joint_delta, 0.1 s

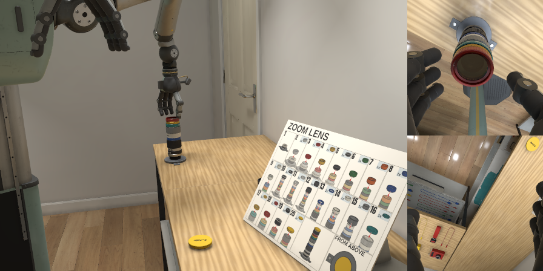R joints 135 -2 -116 81 -71 48 81, 515 45 1348, 0 0 -100, 0 100 0, 126, tips 0 -75 145, 23 74 147, 0 74 147, -23 74 147. L joints -20 110 -120 96 50 14 -93, -125 678 1050, -1 0 -100, 100 -8 -1, 76, tips 0 46 145, 23 -45 146, 0 -47 146, -23 -45 147. Torso joints 921. Base. Camera 1231 -270 1363, -75 61 -24, 64 77 -5

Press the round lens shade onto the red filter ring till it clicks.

L498508495505507507500501t500502500i500499500m500501500r500498500 B500500500
